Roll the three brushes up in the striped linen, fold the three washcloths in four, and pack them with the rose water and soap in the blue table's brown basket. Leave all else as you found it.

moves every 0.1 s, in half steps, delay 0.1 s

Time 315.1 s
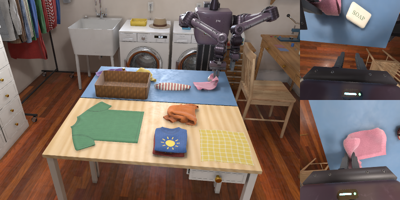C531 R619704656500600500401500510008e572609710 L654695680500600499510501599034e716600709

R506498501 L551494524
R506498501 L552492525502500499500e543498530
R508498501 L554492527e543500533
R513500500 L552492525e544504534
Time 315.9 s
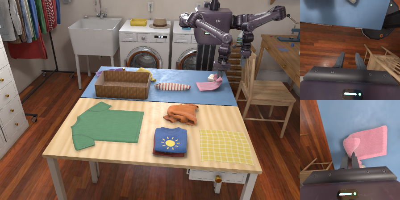C531 R627704655500600501401500510008e580611710 L676692689500600500510500599034e736601723

R545498496 L527496512
R527498499 L515496509
hold
hold
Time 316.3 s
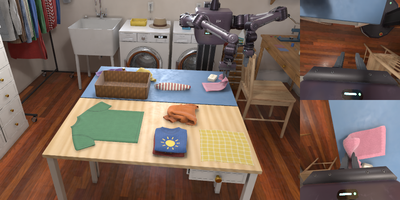C531 R635704653500600501401500510008e590614711 L681692691499600500510500599034e742603728

hold
hold
hold
hold
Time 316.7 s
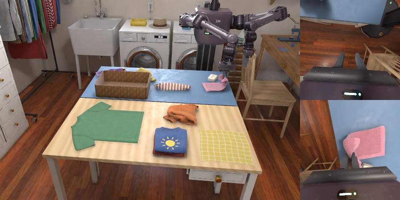C531 R635704653500600501401500510008e589614711 L681692691500600500510500599034e741603728

R496498505
hold
hold
hold
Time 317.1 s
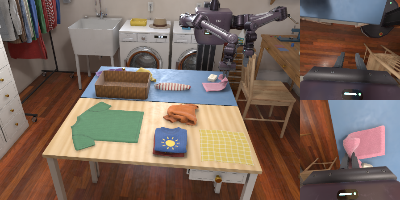C531 R635704654500600501401500510008e589614711 L681692691500600500510500599034e741603728

hold
R490500503
R481500505498498501500
R477500503498496501500
R477500503500496500500
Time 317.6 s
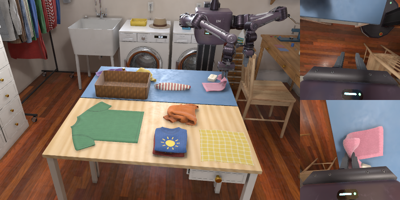C531 R633704654499600500400499509008e587614711 L681692690500600500510500599034e741603728

R477500503500496500500
R477502503500496500500
R477502503500494500500
R475504504
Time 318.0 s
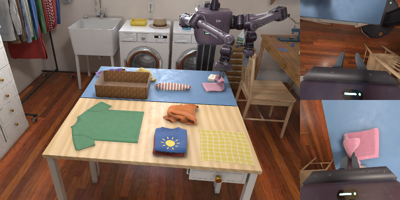C531 R629705654500600500400500507008e583613710 L681692691500600500510500599034e741603728

R475504504500496500500
R474508502500494500500
R473510501500494500500
R474512502500494500500
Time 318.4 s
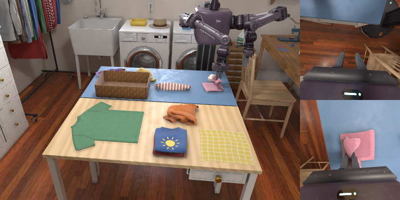C531 R624706654500600500400500503008e578613710 L681692691500600500510500599034e742603728

R475512504500494500500
R475512504500494500500e485514497
R476514501e486520495
R478514502500496500500e490514497
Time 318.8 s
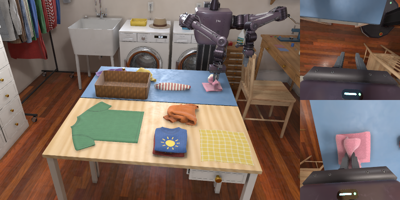C531 R618709654500600500400500499008e574614709 L681692691500600500510500599034e742603728

R481514502
R482516503
R490516503500498500500
R497514502
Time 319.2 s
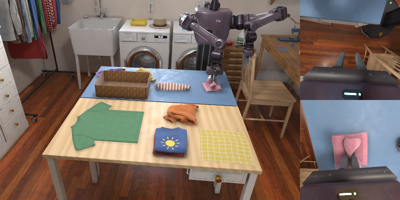C531 R614713654500600500400500497008e570616709 L681692691500600500510500599034e742603728

R504514502
R508514504
R505510504
hold
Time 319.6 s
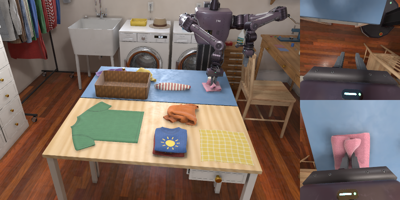C531 R615716654500600500400500497008e572619708 L681692691500600500510500599034e742603728

hold
R498498501
hold
hold
hold
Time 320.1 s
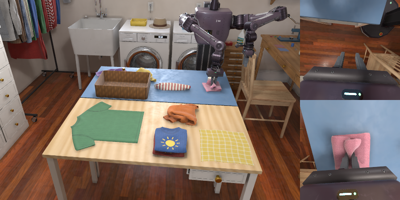C531 R615716653500600500400500497008e572619708 L681692691500600500510500599034e742603728

R498500504500500500504
hold
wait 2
R497500502500500500504
hold
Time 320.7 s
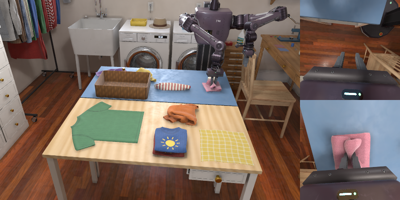C531 R615716654500600500400500497013e572619708 L681692691500600500510500599034e742603728

R494502502499498498504
hold
R494500502500500500505
R492498503
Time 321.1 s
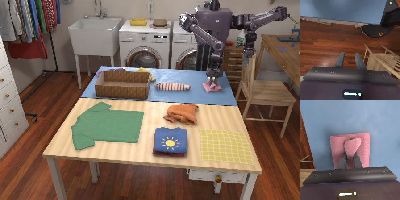C531 R615717653500600500400500496021e571619708 L681692691500600500510500599034e742603728

R492500503500500500504
R491500502
R494500502500500500504
R494498502
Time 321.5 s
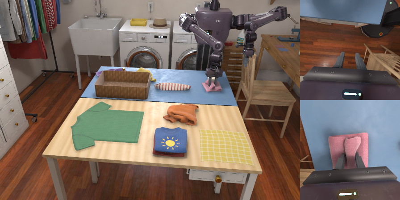C531 R614717653500600500400500496030e570619709 L681692691500600500510500599034e742603728

R494498502498500501504
R492500503
R492500503500500500505
R491500502
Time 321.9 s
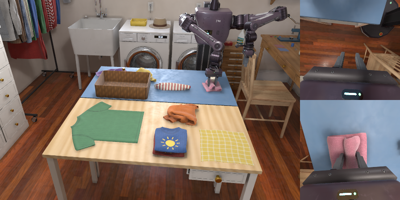C531 R613717653500600500400500496038e570618709 L681692691500600500510500599034e742603728

R494500502500500500504
R494500502
R494498502500500500504
R492498503
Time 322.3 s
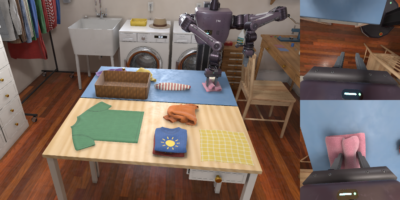C531 R612717653500600500400500496047e569618709 L681692691500600500510500599034e742603728

R492500503500500500504
R494500502
R494500502500500500504
R492500503
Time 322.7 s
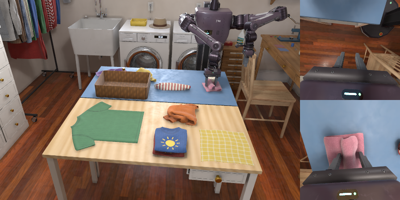C531 R611717653500600500400500496055e568618709 L681692691500600500510500599034e742603728

R492500503500500500504
R493498501
R493498501500500500505
R492500503
